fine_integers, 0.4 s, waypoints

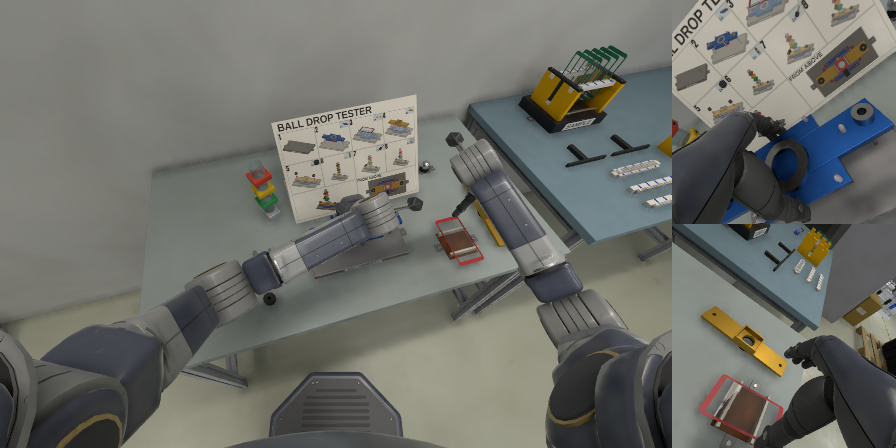R 534 -356 168, 6 0 -100, 28 -96 2, 96, tips 15 -12 123, 21 106 124, 4 106 125, -13 107 122, -28 104 102. L 525 -58 104, 1 1 -100, -96 -28 -1, 90, tips 14 4 124, 24 -102 125, 6 -102 125, -10 -43 56, -22 -42 51. Base. Head 0 56. Camera 106 -3 734, 56 0 -83, 0 -100 0
53403,-35646,16845,30995,4386,852,9600,1496,-1204,12306,2111,10566,12424,396,10634,12532,-1253,10669,12162,-2814,10437,10222,52530,-5783,10365,-25040,18764,-16,9034,1441,373,12427,2394,-10166,12528,630,-10157,12549,-1013,-4255,5585,-2186,-4170,5078,0,0,0,-9,9776

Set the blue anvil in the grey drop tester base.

53388,-35580,16868,30977,4391,857,9600,1492,-1200,12307,2112,10562,12425,393,10631,12533,-1256,10666,12164,-2816,10434,10224,52481,-5810,9565,-25011,18817,-67,7532,1507,-2834,12430,2285,-8301,12822,642,-8581,12549,-1025,-4278,5558,-2132,-4128,5164,-6,-12,1,-5,9773
